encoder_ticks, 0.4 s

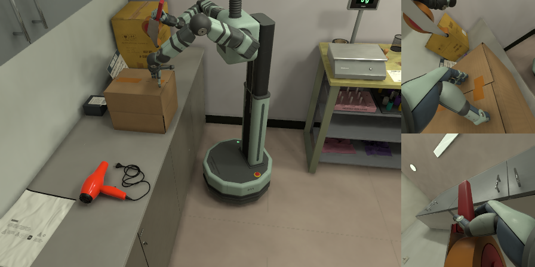R joints 102 93 59 128 -43 -19 -85, 438 -230 1292, 59 80 -11, 16 1 99, 0, tips 37 36 98, 14 51 105, 4 37 100, -10 40 99. L joints 128 12 18 90 -23 -38 -76, 508 57 1064, 0 -3 -100, 4 100 -3, 81, tips 13 9 102, 18 -89 104, 3 -89 105, -11 -90 102. Torso joints 822. Base. Camera 653 1514 1895, -19 -74 -64, -96 28 -4
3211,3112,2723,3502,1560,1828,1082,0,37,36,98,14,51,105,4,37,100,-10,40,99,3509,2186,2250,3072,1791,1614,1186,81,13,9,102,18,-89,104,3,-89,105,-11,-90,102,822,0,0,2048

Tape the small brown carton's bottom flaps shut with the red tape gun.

3100,3274,2631,3541,1469,1683,1023,0,22,70,74,17,24,91,5,30,95,-10,40,99,3494,2189,2249,3065,1788,1614,1181,70,11,6,102,18,-89,104,4,-87,106,-11,-90,102,822,0,0,2048
